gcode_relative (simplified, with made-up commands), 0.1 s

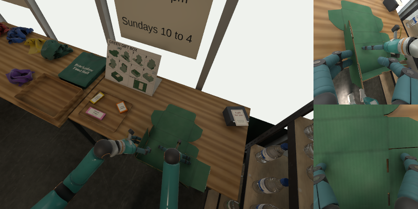R 617 -64 4, 36 -2 -93, 0 -100 2, 126, tips 0 -97 131, 12 85 140, -12 97 132. L 545 93 145, 57 -43 -71, -26 -91 34, 55, tips 0 35 134, 12 -37 138, -12 -38 138. Base. Camera 332 -70 904, 51 23 -83, 44 -90 2

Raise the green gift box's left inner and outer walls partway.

T1 G91 G1 X0.9 Y1.0 Z17.9 A0.1 B0.1 C-0.9 S106.9
T1 M100 (index) 0.0 -1.3 -0.7
T1 M100 (middle) 0.0 -1.2 -0.4
T2 G91 G1 X3.1 Y10.7 Z14.9 A2.7 B0.3 C2.6 S85.6
T2 M100 (middle) 0.0 -1.7 1.4
